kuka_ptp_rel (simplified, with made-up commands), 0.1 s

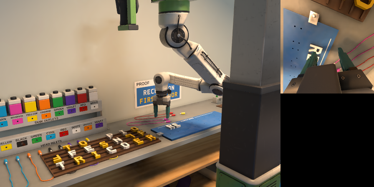R joints 112 49 -117 127 -138 97 81, 550 -103 937, 0 0 -100, 85 52 0, 64. Torso joints 605. Base. Camera -554 778 1406, 81 -54 -23, -56 -83 -2

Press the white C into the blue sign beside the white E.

PTP_REL {A1 -4.46, A2 -0.49, A3 0.03, A4 0.13, A5 -0.42, A6 0.50, A7 -2.73}
